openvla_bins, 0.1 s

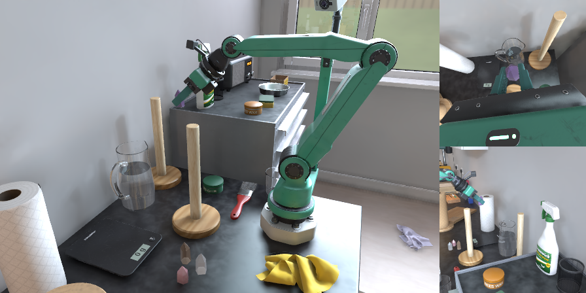R -116 -135 921, -69 55 46, 25 -41 87, 24. Camera 1398, 0 -91 -42

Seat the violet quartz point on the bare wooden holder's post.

135 135 117 128 119 124 37
